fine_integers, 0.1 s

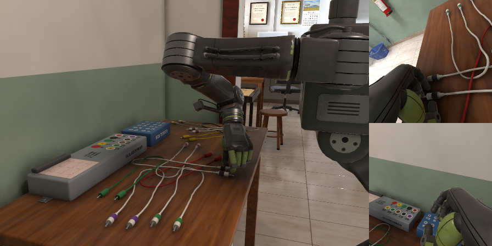R 463 -124 213, 28 58 -76, 92 6 38, 13, tips 17 27 107, 17 67 108, 6 43 75, -10 40 66, -21 39 60. L 277 74 -2, 7 4 -100, 46 -89 -1, 13, tips 17 -27 106, 18 -67 108, 6 -43 75, -10 -40 66, -21 -39 60. Base. Camera 133 888 333, 31 -92 -23, -95 -32 1
46305,-12400,21315,-17853,-21610,-9953,1266,1698,2739,10659,1720,6660,10819,617,4349,7465,-989,4017,6632,-2144,3937,5997,27681,7356,-191,-30265,-7306,-1296,1274,1716,-2736,10600,1759,-6679,10751,615,-4342,7472,-998,-4027,6646,-2149,-3938,6004,0,0,0

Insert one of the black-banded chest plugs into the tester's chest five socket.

46306,-12390,21317,-17852,-21612,-9953,1248,1705,2775,10672,1686,6668,10819,614,4353,7478,-998,4020,6611,-2121,3939,6010,27614,7324,-315,-30267,-7313,-1290,1241,1720,-2728,10601,1758,-6683,10746,610,-4358,7417,-999,-4028,6656,-2083,-3942,5940,-25,21,1
